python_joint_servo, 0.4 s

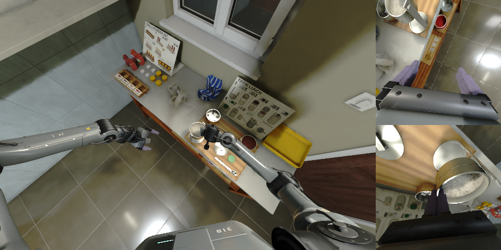R joints 9 28 -37 100 -23 -71 73, 481 -172 162, 44 -6 -89, 15 99 0, 5. L joints 94 42 -136 104 -26 5 -161, 443 170 228, 4 -40 -91, -77 57 -28, 94. Torso joints 645. Base. Camera 216 -9 953, 37 -6 -93, -15 -99 0
right.servo_j([0.161, 0.481, -0.647, 1.751, -0.404, -1.233, 1.279])
right.gripper.move(0.005)
left.servo_j([1.643, 0.728, -2.365, 1.811, -0.456, 0.080, -2.812])
left.gripper.move(0.094)
torso.move(0.645)
base.move(0.000, 0.000, 0.000)

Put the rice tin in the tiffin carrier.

right.servo_j([0.224, 0.493, -0.830, 1.557, -0.213, -1.062, 1.243])
right.gripper.move(0.000)
left.servo_j([1.643, 0.727, -2.365, 1.810, -0.456, 0.081, -2.812])
